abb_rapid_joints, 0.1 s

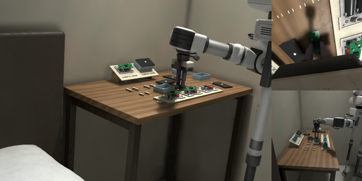R joints -61 102 93 122 81 82 34, 646 -4 27, -1 0 -100, -100 8 1, 22. Torso joints 526. Base. Camera -472 1489 480, 67 -70 -27, -70 -71 9
MoveAbsJ [-60.8,101.7,92.6,122.3,80.8,81.6,34.4], vmax, fine, tool0;
g_MoveTo 22.1;
Set_torso [526.4];
Set_base [0.0,0.0,0.0];

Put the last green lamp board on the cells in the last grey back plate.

MoveAbsJ [-60.8,101.6,93.0,122.4,81.2,81.4,34.2], vmax, fine, tool0;
